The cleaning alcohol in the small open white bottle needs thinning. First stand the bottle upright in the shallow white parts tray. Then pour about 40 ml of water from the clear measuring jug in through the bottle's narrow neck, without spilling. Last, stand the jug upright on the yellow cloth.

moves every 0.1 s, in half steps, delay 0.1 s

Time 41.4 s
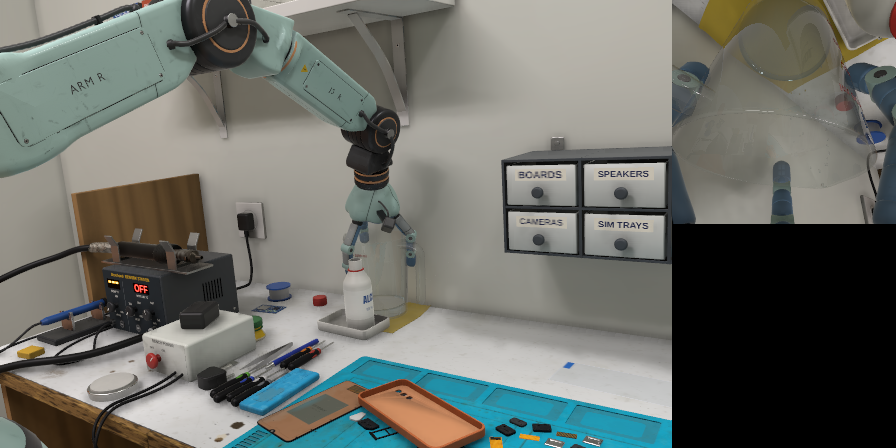C510 R514568520499594535405488528115t500432647i554527647m440532648e463474437

Rt502517502
R500498500t502517501
R500500500t501508501i490491500m504496501
Rt500499500i500500501m500500501
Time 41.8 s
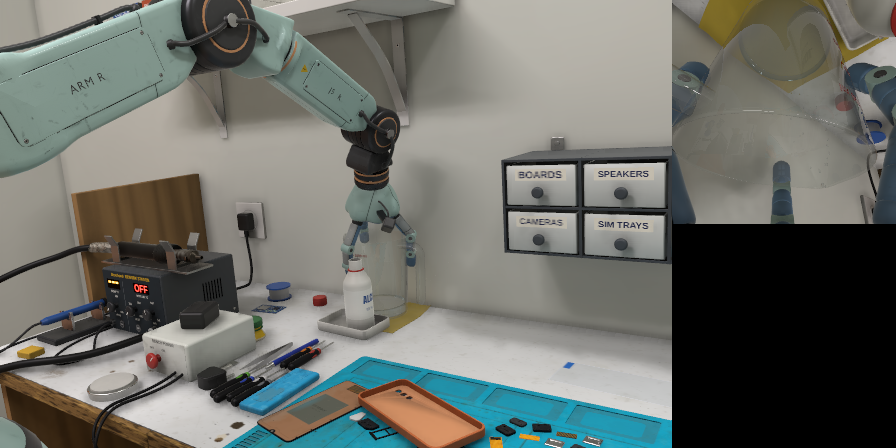C510 R514568520499594535405488528115t500432647i554527647m440532648e463474437

Rt500498500i502501500m498501500
Rt500496500i503502500m497502500
Rt500492500i511508500m493505500
Rt500492499i511509499m491507499
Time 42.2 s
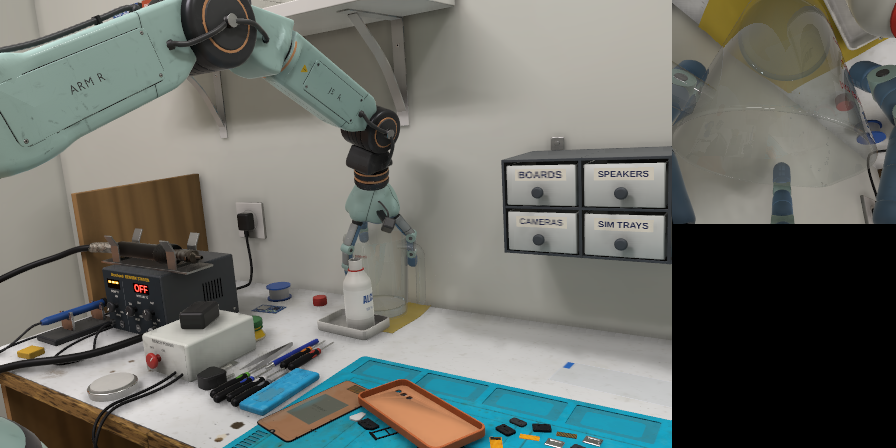C510 R514568520499594535405488528123t500427647i557529648m436534648e463474437

R500500500t500497500m496505499
Ri502503499m502500499
R500498500
R501492498i500501500
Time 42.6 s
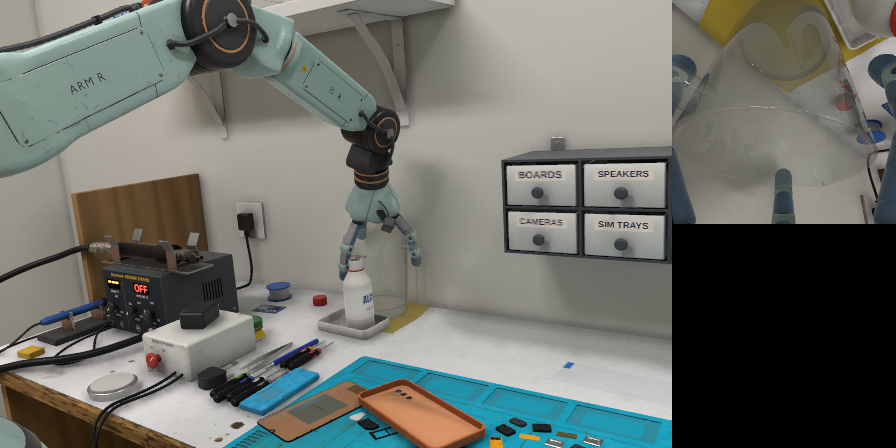C510 R514568520499594535405488528138t500422647i567537647m432539647e463474437

R501482496
R502474494
R503464492
R502456488
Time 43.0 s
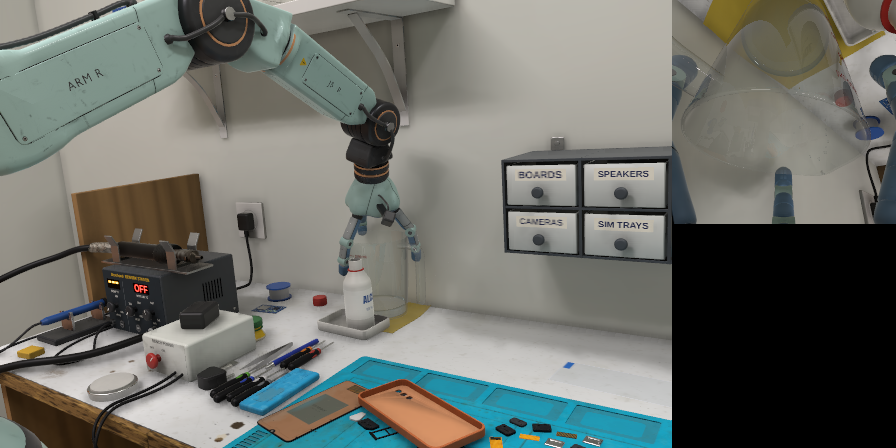C510 R515563519499594535405488528138t500423647i567538647m433538647e462471436

R496452482
R488450473
R478454460
R470466447
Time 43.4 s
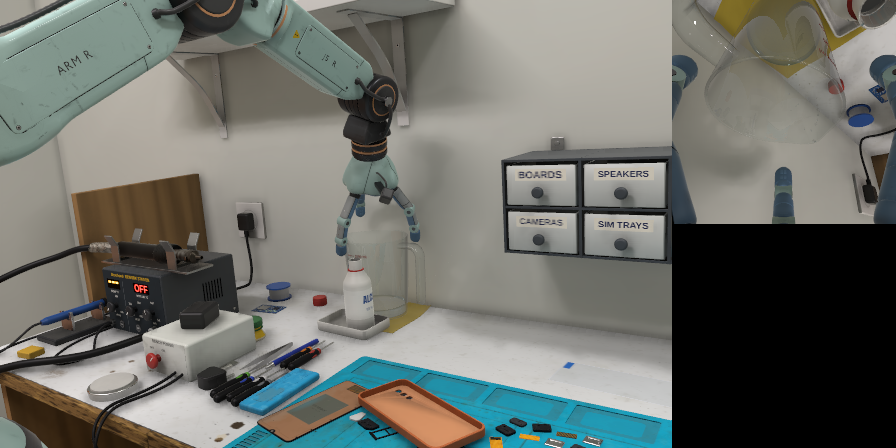C510 R513553514499594535405488528138t500423647i567538647m433538647e459460431

R462476434
R459484422
R459490422
R464494428
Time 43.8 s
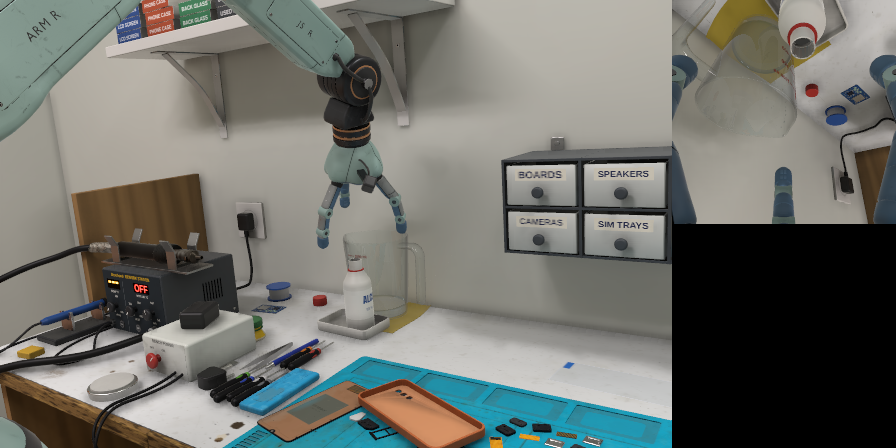C510 R505548499499594535405489528138t500423647i567538647m433538647e452445420

R472498446
R481498464
R490500480
R496500492
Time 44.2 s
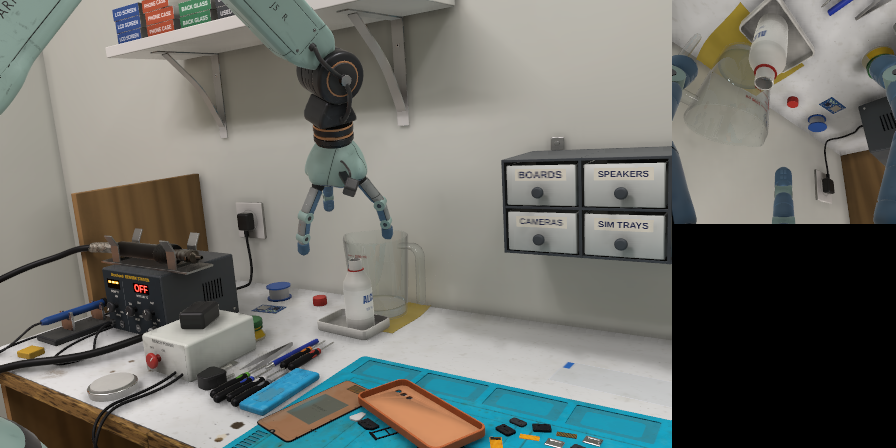C510 R499547488499594535405488528138t500423647i567538647m433538647e448439415

hold
hold
hold
hold
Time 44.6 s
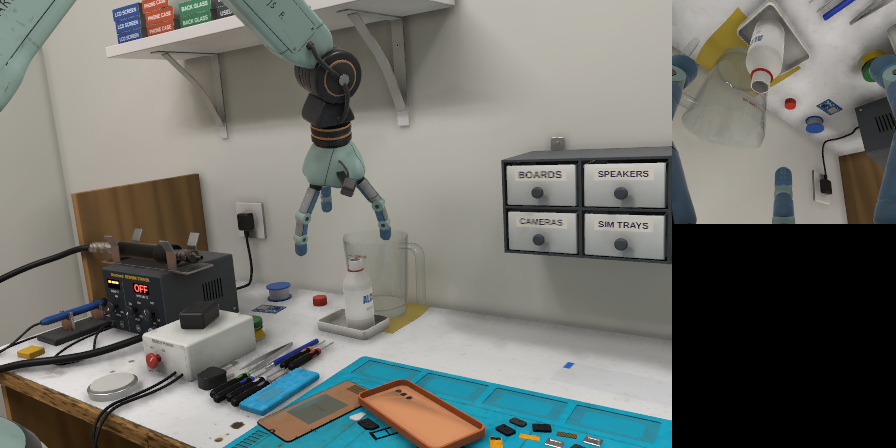C510 R499547488499594535405488528138t500423647i567538647m433538647e448439415

hold
hold
hold
hold
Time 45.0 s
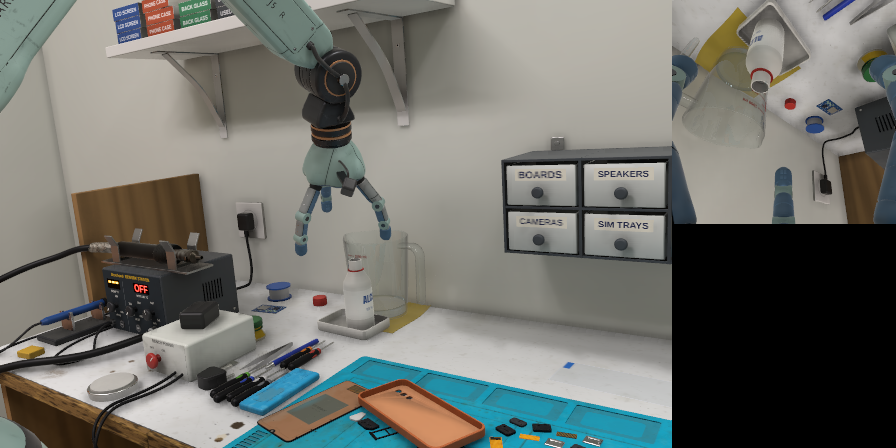C510 R499547488499594535405488528138t500423647i567538647m433538647e448439415

hold
hold
hold
hold
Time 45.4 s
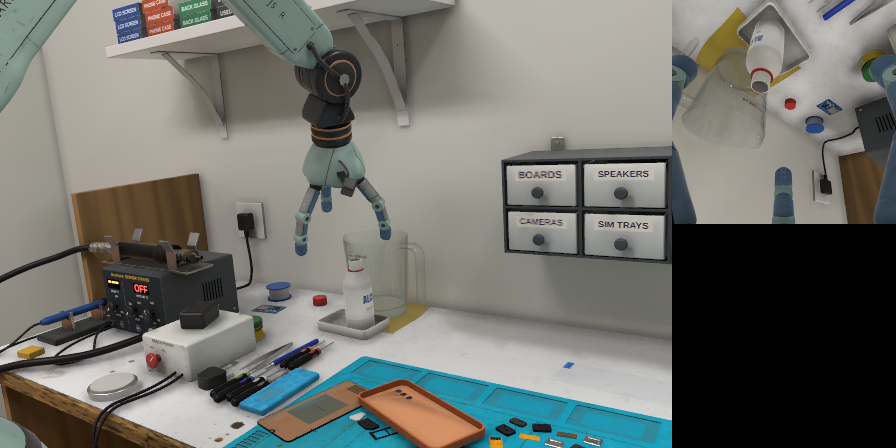C510 R499547488499594535405488528138t500423647i567538647m433538647e448439415

hold
hold
hold
hold
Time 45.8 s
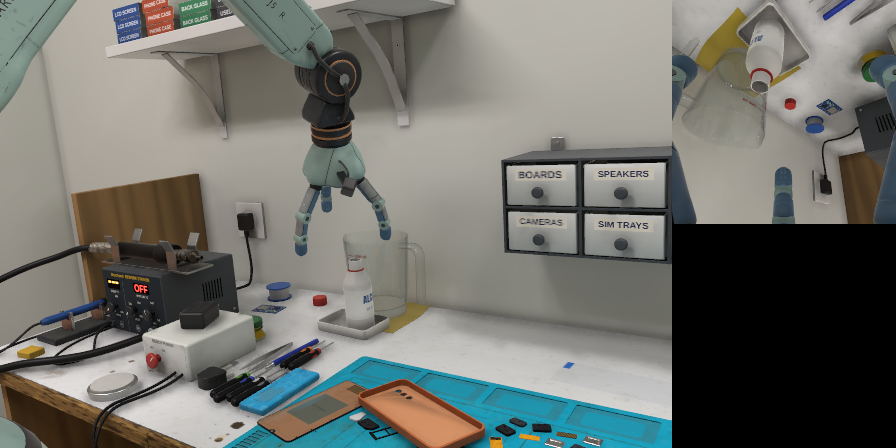C510 R499547488499594535405488528138t500423647i567538647m433538647e448439415

hold
hold
hold
hold
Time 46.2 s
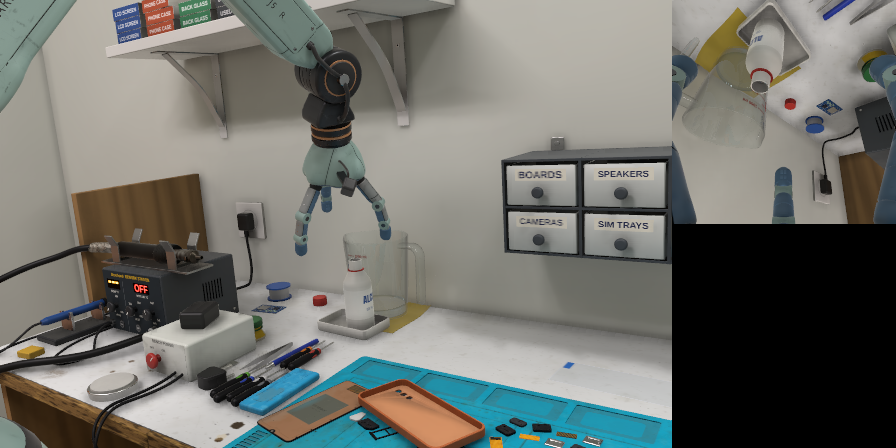C510 R499547488499594535405488528138t500423647i567538647m433538647e448439415

hold
hold
hold
hold
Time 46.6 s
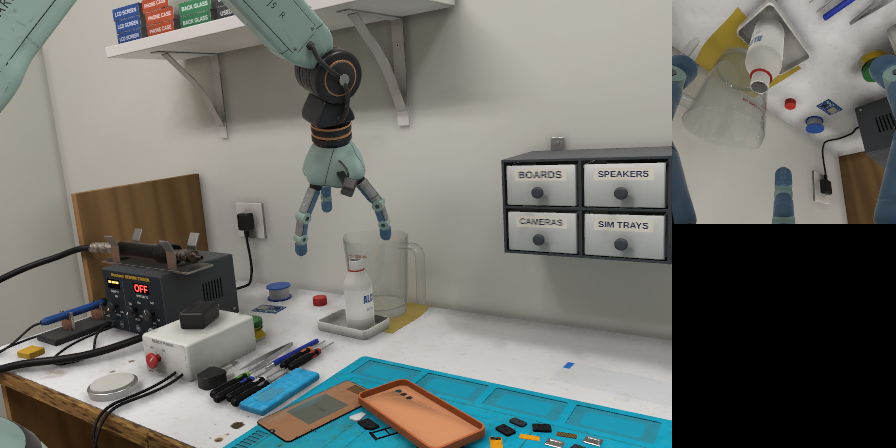C510 R499547488499594535405488528138t500423647i567538647m433538647e448439415

hold
hold
hold
hold
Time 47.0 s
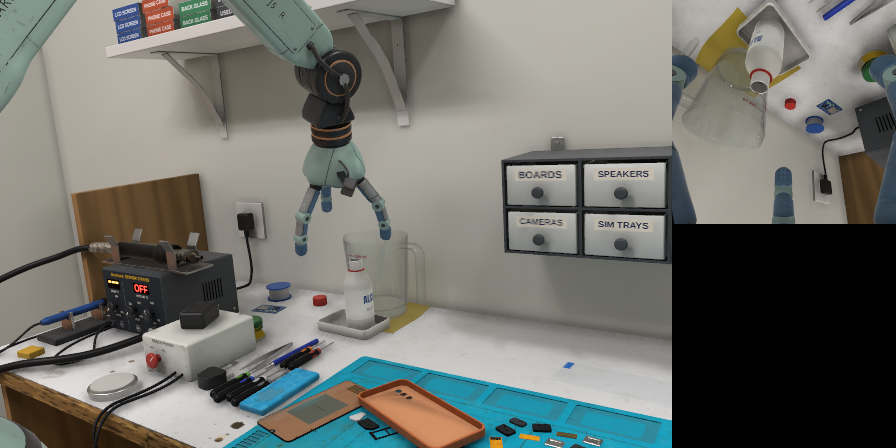C510 R499547488499594535405488528138t500423647i567538647m433538647e448439415

hold
hold
hold
hold
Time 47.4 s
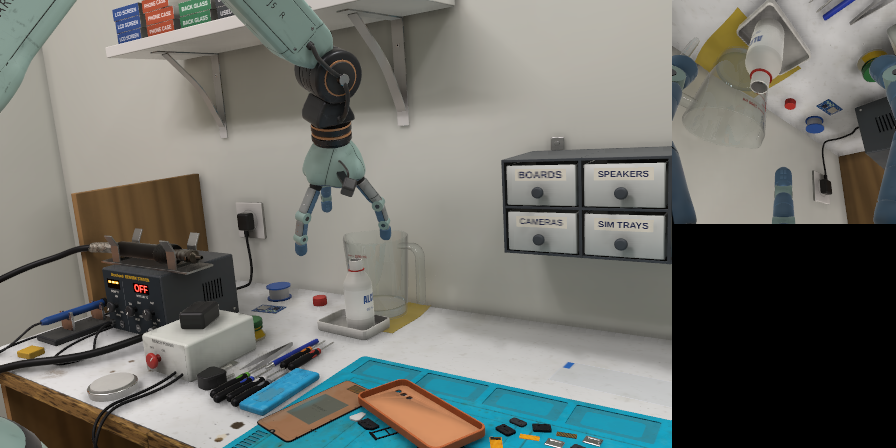C510 R499547488499594535405488528138t500423647i567538647m433538647e448439415

hold
hold
hold
hold
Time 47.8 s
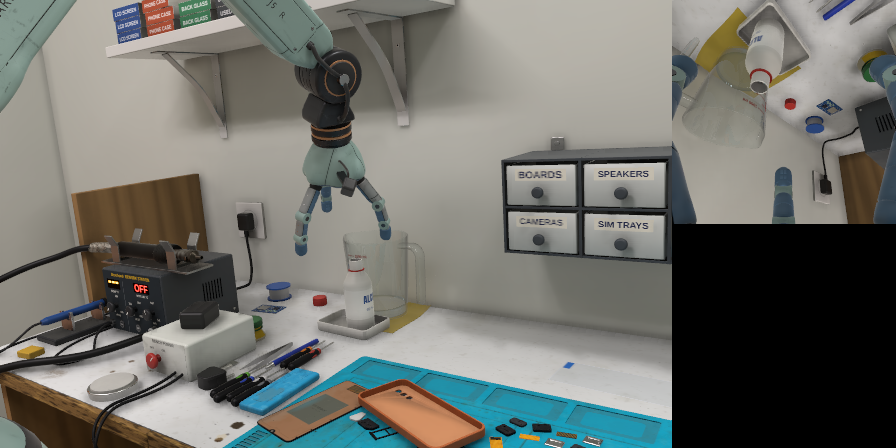C510 R499547488499594535405488528138t500423647i567538647m433538647e448439415

done
